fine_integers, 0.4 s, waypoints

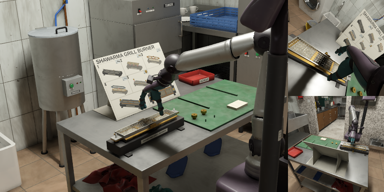R 520 135 121, 0 -1 -100, 99 12 0, 87, tips 15 -4 125, 24 98 126, 6 98 125, -10 41 66, -22 39 59. Base. Camera -659 1035 751, 75 -55 -36, -60 -80 -5
51968,13460,12143,20778,23510,-116,8704,1481,-429,12466,2382,9750,12556,639,9799,12528,-1004,4051,6561,-2157,3887,5946,0,0,0

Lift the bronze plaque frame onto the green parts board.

51948,16408,10238,20933,23463,7,8702,1488,-420,12469,2375,9755,12542,635,9819,12527,-1009,4059,6513,-2113,3937,5910,12,5,-1
